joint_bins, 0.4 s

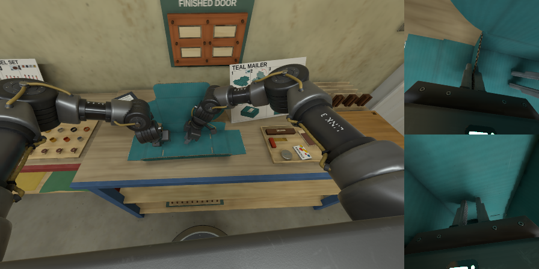R joints 87 5 -118 73 -37 12 76, 574 28 18, 2 43 -90, -100 5 0, 20. L joints 87 21 -115 102 -57 -36 -15, 580 147 32, 50 -2 -87, -4 -100 0, 3. Torso joints 753. Base. Camera 120 -8 623, 62 -6 -78, -9 -100 0

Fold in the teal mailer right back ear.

146 149 129 163 132 121 133 4 130 128 128 131 125 127 131 0 126 128 128 128
